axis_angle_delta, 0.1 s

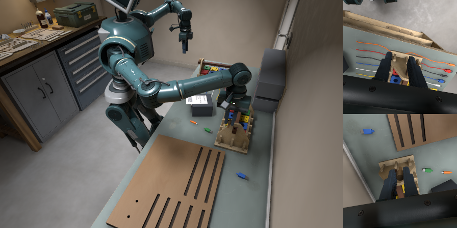R 530 -445 1045, -1 0 -100, -95 30 1, 14. L 330 201 1057, 1 0 -100, 27 96 0, 30. Base. Camera 374 -1063 1599, -9 76 -65, 100 9 -3

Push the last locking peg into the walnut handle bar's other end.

right position: 2.9 2.7 -0.3; rotation: -0.26 -0.94 0.22 0.3; gripper: 0.0
left position: 0.0 0.0 0.0
base: 0.0 0.0 0.0
